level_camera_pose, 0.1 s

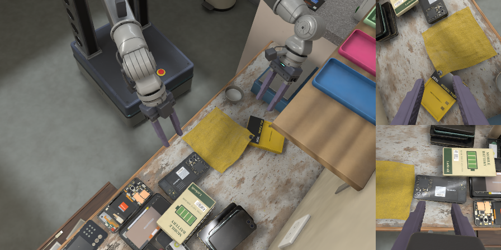R 17 804 385, 35 88 -33, -71 1 -70, 38. L 290 804 512, -28 88 -40, -45 25 86, 43. Camera 1740, 7 88 47, 100 -7 0
R504701346535588467429501430038 L573701378472588460455525586043

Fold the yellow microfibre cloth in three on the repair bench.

R516699345539585463430502429034 L568699371469584456442520579040
